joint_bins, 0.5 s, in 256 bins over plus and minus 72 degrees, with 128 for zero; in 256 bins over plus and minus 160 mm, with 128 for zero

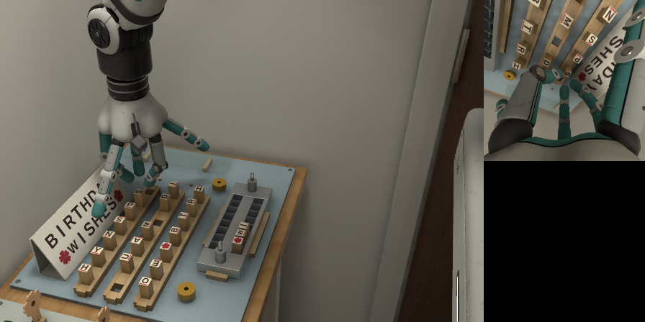R joints 19 52 89 0 39 2, 615 -194 72, -1 0 -100, 93 -36 -1, 21, tips 0 -18 147, 113 -37 129, 11 15 147, -11 15 147, -112 -37 129. Torso joints 769. Base. Camera 234 445 597, 25 -78 -57, -95 -31 0

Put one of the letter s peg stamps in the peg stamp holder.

128 135 124 128 125 128 33 128 128 128 128 128 128 128 128 128 128 128 128 128 128 128 128 128 128 128
